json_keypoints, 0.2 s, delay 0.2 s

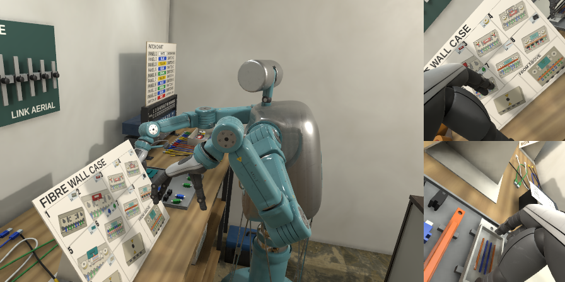R 564 184 32, 0 0 -100, 18 98 0, 59, tips 15 -3 125, 15 97 126, 6 44 67. L 271 541 199, 0 0 -100, -100 0 0, 96, tips 15 12 123, 21 -106 124, 4 -106 125. Base. Camera 79 1179 574, 18 -94 -30, -97 -22 8
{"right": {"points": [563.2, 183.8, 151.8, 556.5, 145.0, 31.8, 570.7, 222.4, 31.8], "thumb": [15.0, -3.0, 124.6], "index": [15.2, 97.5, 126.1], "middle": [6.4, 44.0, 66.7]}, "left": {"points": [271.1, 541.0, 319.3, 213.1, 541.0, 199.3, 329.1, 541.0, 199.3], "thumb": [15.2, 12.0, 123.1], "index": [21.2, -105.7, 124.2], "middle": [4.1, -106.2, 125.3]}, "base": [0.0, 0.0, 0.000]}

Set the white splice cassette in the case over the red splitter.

{"right": {"points": [563.3, 181.3, 184.6, 556.2, 150.3, 64.6, 571.1, 211.8, 64.5], "thumb": [15.9, 14.0, 125.6], "index": [15.9, 83.3, 128.2], "middle": [6.4, 44.0, 63.0]}, "left": {"points": [271.4, 541.4, 319.0, 213.4, 541.4, 199.0, 329.4, 541.3, 199.0]}}
